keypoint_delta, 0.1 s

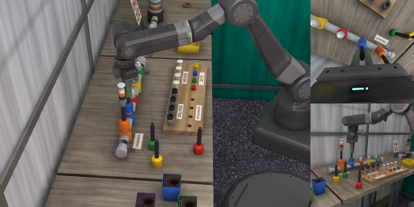R -111 915 1218, 0 100 0, 42 0 -91, 14. Base. Camera 1063, -1 62 78, 100 1 0

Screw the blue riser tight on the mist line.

R500500500493500514506500486 B500500500
